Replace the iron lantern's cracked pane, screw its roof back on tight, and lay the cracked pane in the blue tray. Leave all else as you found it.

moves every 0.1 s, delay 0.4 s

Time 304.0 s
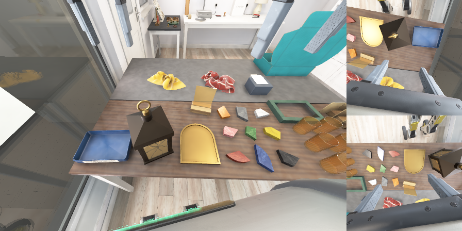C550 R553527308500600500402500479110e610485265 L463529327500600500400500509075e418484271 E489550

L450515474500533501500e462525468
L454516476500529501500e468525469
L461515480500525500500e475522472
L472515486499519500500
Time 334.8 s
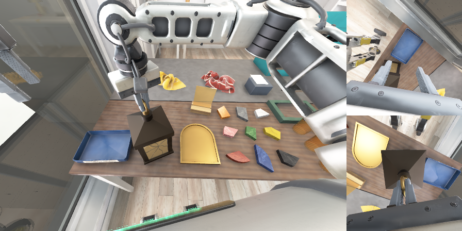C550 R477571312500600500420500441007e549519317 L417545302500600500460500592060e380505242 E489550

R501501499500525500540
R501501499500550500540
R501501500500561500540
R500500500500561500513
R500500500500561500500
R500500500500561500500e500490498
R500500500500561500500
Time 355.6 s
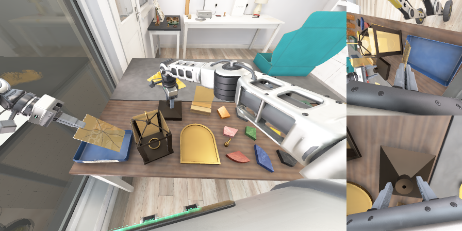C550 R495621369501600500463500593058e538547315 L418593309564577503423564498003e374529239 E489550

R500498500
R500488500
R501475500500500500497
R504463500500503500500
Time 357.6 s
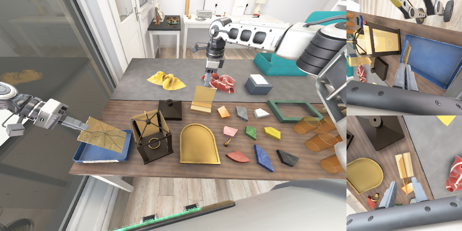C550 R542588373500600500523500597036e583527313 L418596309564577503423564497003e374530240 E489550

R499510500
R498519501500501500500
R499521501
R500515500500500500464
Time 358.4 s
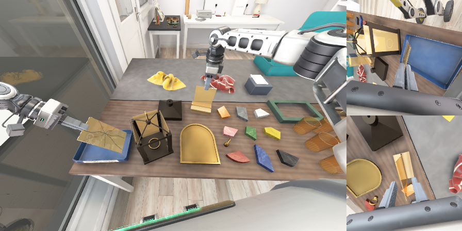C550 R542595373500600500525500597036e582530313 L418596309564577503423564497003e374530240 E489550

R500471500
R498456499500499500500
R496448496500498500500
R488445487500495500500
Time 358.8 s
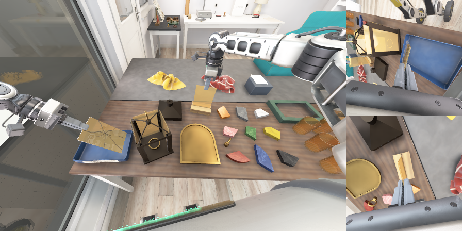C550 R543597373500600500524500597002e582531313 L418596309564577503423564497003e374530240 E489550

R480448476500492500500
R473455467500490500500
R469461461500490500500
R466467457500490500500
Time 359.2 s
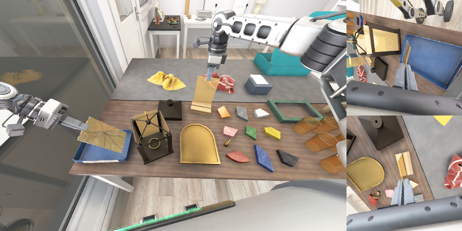C550 R542580372500600500523500597002e583524313 L418596309564577503423564497003e374530240 E489550

R465471456499489500500e494483498
R463475455499488500500e490482499
R461478453499488500500
R461481452500489500500
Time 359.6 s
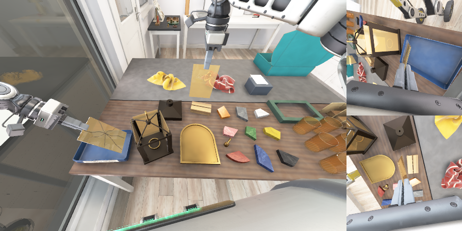C550 R533562361500600500512500599002e584515311 L418596309564577503423564497003e374530240 E489550

R461483452500489500500
R461486452500488501500
R460490452499488501500
R460495451499489500500
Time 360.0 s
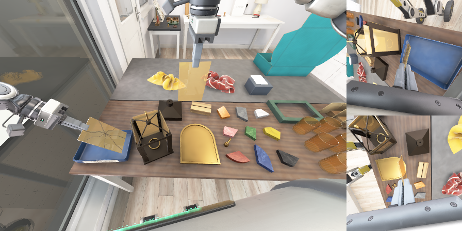C550 R516549339500600500493500600002e580508310 L418596309564577503423564497003e374530240 E489550

R461501452500490500500e464488500
R466509459500491500500e468492500
R474516468500492500500
R485520481499495501500
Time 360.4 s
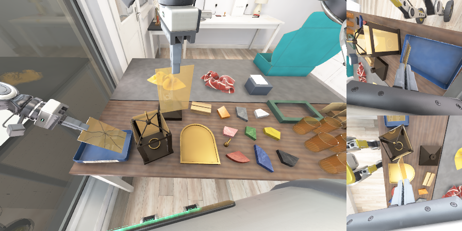C550 R499543319500600500476500597002e570503311 L418596309564577503423564497003e374531240 E489550

R494520493499497501500
R499513499
hold
hold
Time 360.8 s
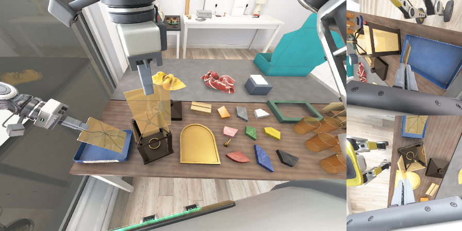C550 R485546301500600501462500593002e556500312 L418596309564577503423564497003e374530240 E489550

hold
R500501500
R500503500
R500505500
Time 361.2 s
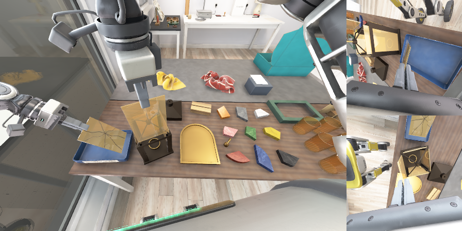C550 R483552299500600500460500592002e554502313 L418596309564577503423564497003e374530240 E489550

R501505500
R501505499
R500505499
R500506500
R500506500
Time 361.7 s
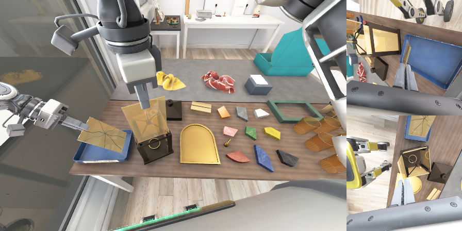C550 R483554299500600500460500592002e554503313 L418596309564577503423564497003e374530240 E489550

R500505500
R500505500
R500505500
R500505500
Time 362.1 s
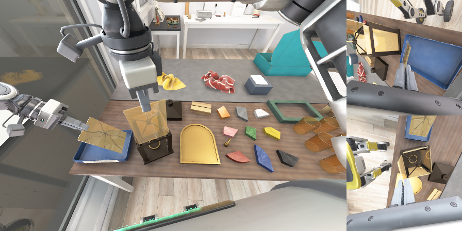C550 R483556298500600500460500592002e554504313 L418596309564577503423564497003e374530240 E489550

R500504500
hold
hold
hold
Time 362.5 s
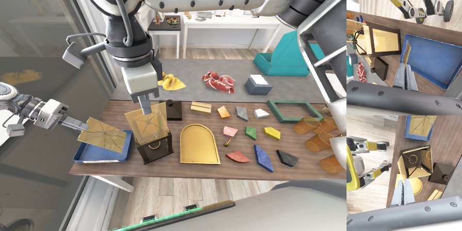C550 R483558299500600500460500592002e554505314 L418596309564577503423564497003e374530240 E489550

R500511500
R500523500
R500534500
R500540500
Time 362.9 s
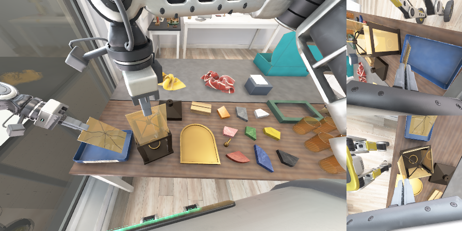C550 R483560299500600500460500592002e554506314 L418596309564577503423564497003e374530240 E489550

R500544499
R500544499e495519504
R500541500500499500500e495517503
R501536500
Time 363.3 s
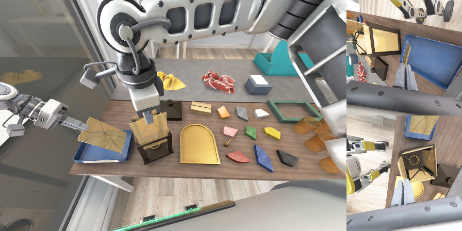C550 R483571299500600500460500592002e554510315 L418596309564577503423564497003e374530240 E489550

R501527500
R500517500
R500508500
R500502500500500500522
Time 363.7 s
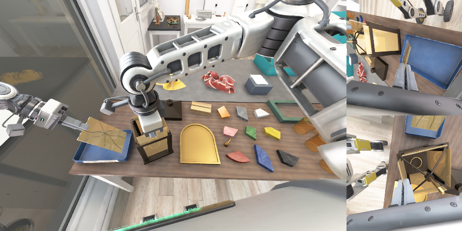C550 R483589298500600500459500591002e552518317 L418596309564577503423564497003e374530240 E489550

hold
hold
hold
hold
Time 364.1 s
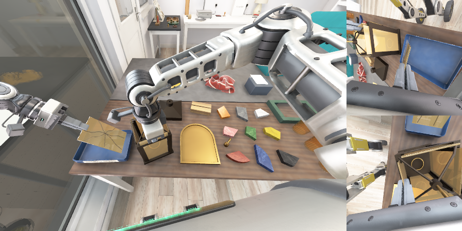C550 R483596299500600500459500591007e551523318 L418596309564577503423564497003e374530240 E489550

hold
hold
R500489500
R503479500
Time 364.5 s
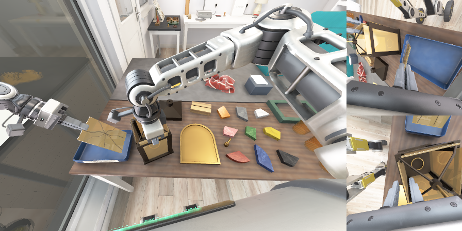C550 R483596299500600500459500591024e551523318 L418596309564577503423564497003e374530240 E489550

R512477503
R524481507
R538486513
R548492518500500500505
R553498524
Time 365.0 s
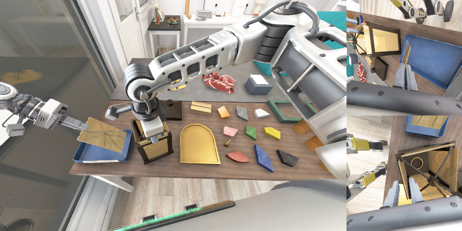C550 R484591298500600500459500591024e552521318 L418596309564577503423564497003e374530240 E489550

R552502529500501499507e553503484
R547507534e544504483
R540510540501501500509
R530515547
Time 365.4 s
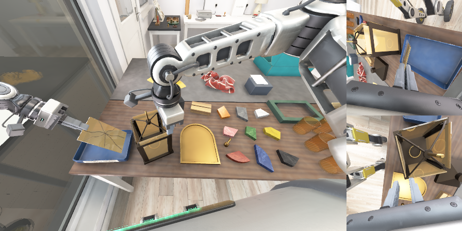C550 R496585303499600500459500591024e569518316 L418596309564577503423564497003e374530240 E489550

R519518552500501499510
R504520553
R490520553500501500503
R478520551
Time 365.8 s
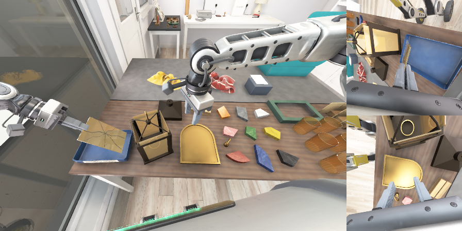C550 R519587318499600500460500592045e590520309 L418596309564577503423564497003e374530240 E489550

R470520548
R463519543501500500500
R459518539501501500500
R458517534
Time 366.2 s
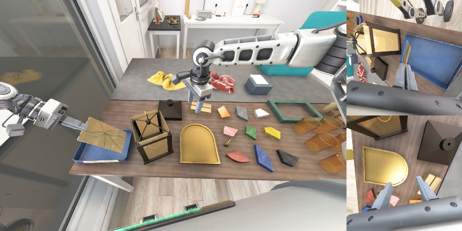C550 R522596341500600499462501592058e586526312 L418596309564577503423564497003e374530240 E489550

R462515528
R470513518501500500500 L500499500500500499500
R479510511
R488505505
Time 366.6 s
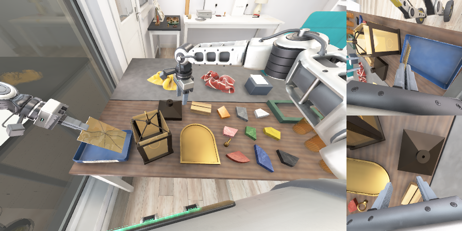C550 R510603358500600499462501593058e564533318 L418596309564577503423564497003e374530240 E489550

hold
R498500500
R499500500
hold
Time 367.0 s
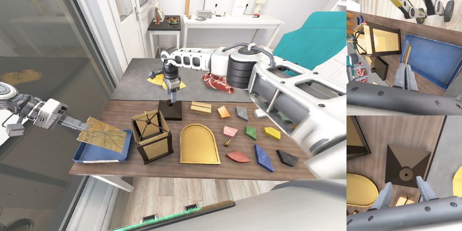C550 R497609368500600499463501593058e544539317 L418596309564576503424564497003e374530240 E489550

R500501500
R499508500
R499517500
R499522500 L500500500
R500522500
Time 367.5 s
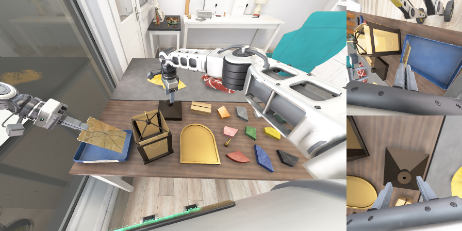C550 R495610369500600500463500593058e542540317 L418596309564576503424564497003e374530240 E489550

R500517500
R500511500500500500460
R500505500500500500460
R500501500500500500460
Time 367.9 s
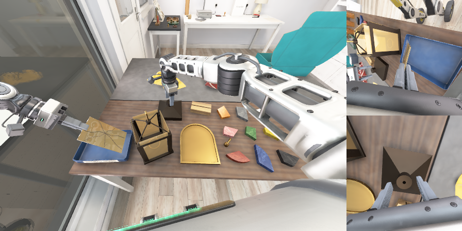C550 R495617369500600500463500593058e540543316 L418596309564576503424564497003e374531240 E489550

hold
hold
hold
R500500500500500500460
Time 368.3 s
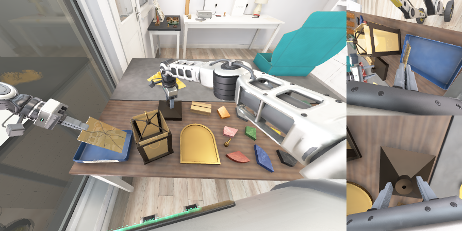C550 R495621369500600500463500593058e538546315 L418596309564576503424564497003e374531240 E489550

R500500500500500500490
R500500500500500500490
R500500500500500500490
hold
hold
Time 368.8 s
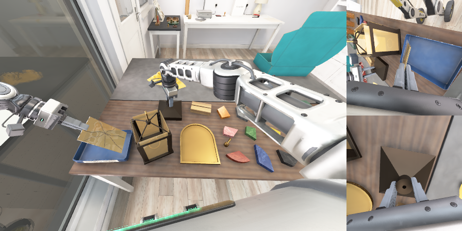C550 R494621369500600500463500593035e538546315 L418596309564576503424564497003e374531240 E489550

R500487500
R500473500
R500457500
R499447498500499500500
R499441496500497500500
R498440493500495500500
R497440489500495500500e511465500
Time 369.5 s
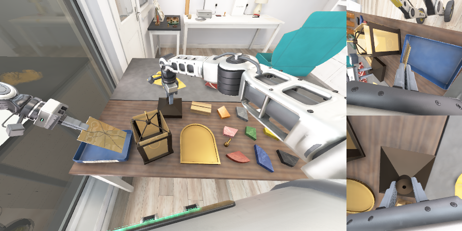C550 R495614369500600500463500593035e540543316 L418596309564576503424565497003e374531240 E489550

R495441485500494500500e509465498
R493443479500494500500e509467496
R491446473500493500500
R490451466500492500500
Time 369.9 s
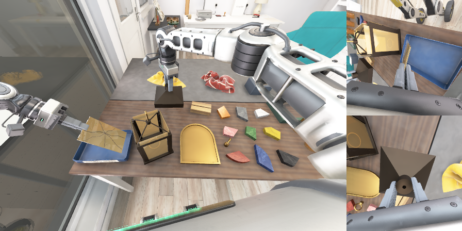C550 R494589367500600500458500591035e546530318 L418596309564576503424565497003e374531240 E489550

R488457460499491500500
R486465454499491500500
R484473450500491500500
R483484446500491500500
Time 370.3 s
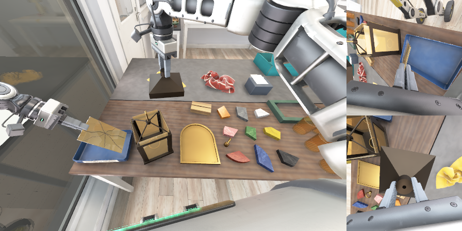C550 R491565357500600501449500586035e550516317 L418596309564576503424565497003e374531240 E489550

R482494444499491500500
R482506446499491500500
R484516452499492500500e492499499
R489524466499494500500
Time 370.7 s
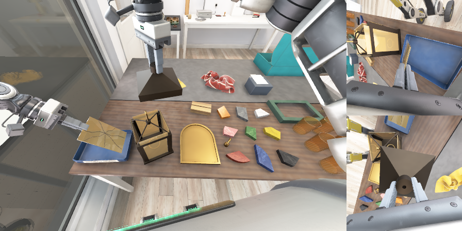C550 R486552340500600501440500580035e553507314 L418596309564576503424565497003e374530240 E489550

R494526481500496500500
R498525493
R499521498
R500512500
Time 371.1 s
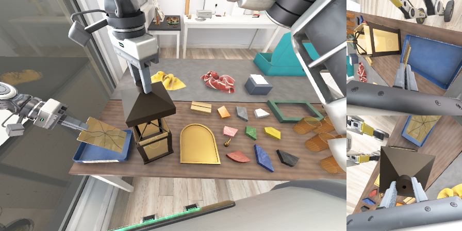C550 R478555315501600500429500570035e550505314 L418596309564576503424565497003e374530240 E489550

hold
hold
hold
R500500500
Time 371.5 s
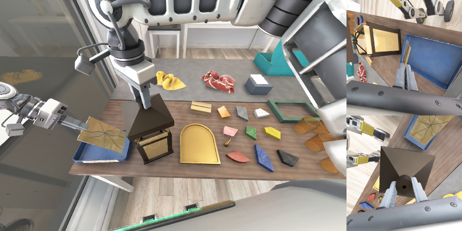C550 R477565312501600500427500569035e549508315 L418596309564576503424564497003e374530240 E489550

R500502500
R500505500
R500505500
R500505500
R500505500
R500505500
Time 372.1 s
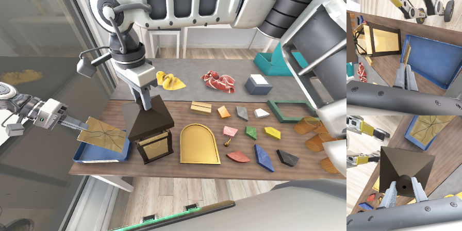C550 R477566312501600500427500569035e549509315 L418596309564576503424564497003e374530240 E489550

R500505500
R500505499
R500505500
R500505500
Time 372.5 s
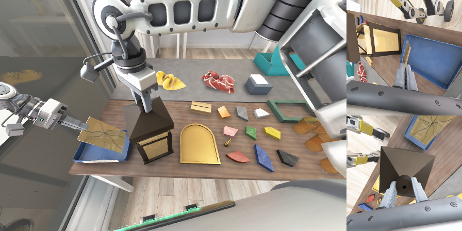C550 R477568312501600500427500569035e549511315 L418596309564576503424564497003e374530240 E489550

R500505500
R500505499
R500505499
R500505500
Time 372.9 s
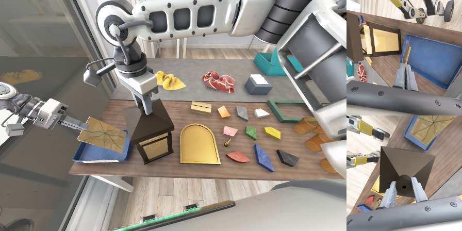C550 R477571312501600500427500569035e549512316 L418596309564576503424564497003e374530240 E489550

R500505500
R500505500
R500505500
R500505500
